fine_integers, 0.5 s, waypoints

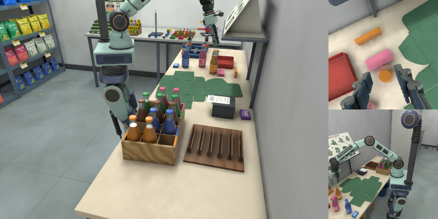R 657 176 233, 29 -18 -94, -51 -86 0, 45. Base. Camera 142 -1376 655, 9 85 -52, 99 -10 0
65706,17587,23332,28988,-7867,5085,4478,0,0,0

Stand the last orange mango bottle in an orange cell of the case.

65814,17669,17604,29075,-7661,5199,4478,0,-13,0
